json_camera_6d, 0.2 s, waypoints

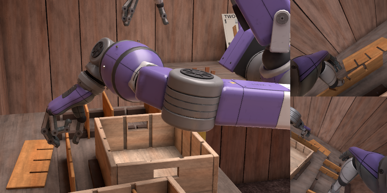R 3 -225 1303, 0 96 28, -99 5 -15, 96, tips 15 -12 123, 21 106 124, 4 106 125, -13 107 122. L -185 100 1017, -1 96 29, 98 -5 19, 28, tips 15 -25 124, 24 -69 125, 6 -68 125, -10 -41 66. Base. Camera 506, 0 -96 -29
{"right": {"position": [0.003, -0.225, 1.303], "rotation": [0.160, 0.280, -0.946, -0.987, 0.047, -0.153], "gripper": 0.096, "thumb": [0.015, -0.012, 0.123], "index": [0.021, 0.106, 0.124], "middle": [0.004, 0.106, 0.125], "ring": [-0.013, 0.107, 0.122]}, "left": {"position": [-0.185, 0.100, 1.017], "rotation": [-0.199, -0.286, 0.937, 0.980, -0.051, 0.193], "gripper": 0.028, "thumb": [0.015, -0.025, 0.124], "index": [0.024, -0.069, 0.125], "middle": [0.006, -0.068, 0.125], "ring": [-0.010, -0.041, 0.066]}, "base": [0.000, 0.000, 0.000]}

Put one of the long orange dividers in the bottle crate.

{"right": {"position": [0.003, -0.225, 1.303], "rotation": [0.160, 0.281, -0.946, -0.987, 0.048, -0.153], "gripper": 0.096, "thumb": [0.015, -0.012, 0.123], "index": [0.021, 0.106, 0.124], "middle": [0.004, 0.106, 0.125], "ring": [-0.013, 0.107, 0.122]}, "left": {"position": [-0.177, 0.101, 1.013], "rotation": [-0.211, -0.282, 0.936, 0.978, -0.064, 0.201], "gripper": 0.028, "thumb": [0.015, -0.024, 0.124], "index": [0.024, -0.068, 0.125], "middle": [0.006, -0.068, 0.125], "ring": [-0.010, -0.041, 0.066]}, "base": [0.000, 0.000, 0.000]}
